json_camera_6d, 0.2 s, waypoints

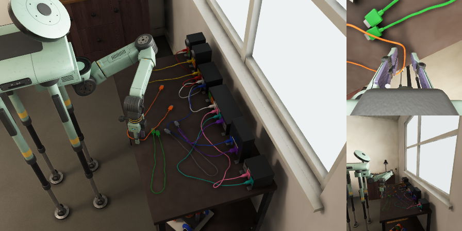R -170 108 1809, 3 64 77, -26 75 -61, 33. Base. Camera 1483, -3 -64 -77
{"arm": {"position": [-0.170, 0.108, 1.809], "rotation": [0.966, 0.178, -0.185, -0.255, 0.749, -0.611], "gripper": 0.033}, "base": [0.000, 0.000, 0.000]}

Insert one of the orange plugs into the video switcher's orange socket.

{"arm": {"position": [-0.170, 0.108, 1.809], "rotation": [0.966, 0.178, -0.185, -0.255, 0.749, -0.611], "gripper": 0.038}, "base": [0.000, 0.000, 0.000]}
